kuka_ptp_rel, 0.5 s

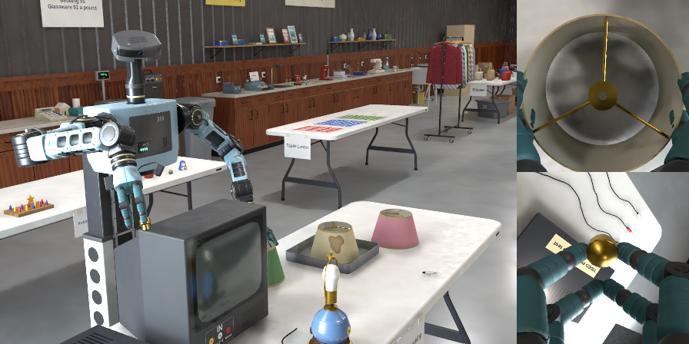R joints 90 77 -80 89 -110 76 -121, 563 -510 440, 46 -23 -86, 58 -65 49, 20, tips 19 -19 130, 19 18 131, -19 6 127, -19 -5 127. L joints 0 59 -42 118 -150 50 -66, 391 212 121, 40 -22 -89, -48 -88 0, 112, tips 19 72 128, 19 -72 127, -19 -74 127, -19 73 127. Torso joints 826. Base. Camera 1582 -1457 857, -56 80 -22, 82 57 -2

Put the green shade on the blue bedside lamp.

R: PTP_REL {A1 -0.01, A2 -0.11, A3 -0.01, A4 -0.14, A5 -0.01, A6 -0.01, A7 -0.03}
R: GRIP(5.8)
L: PTP_REL {A1 16.22, A2 -4.79, A3 4.16, A4 2.47, A5 11.04, A6 19.36, A7 0.42}
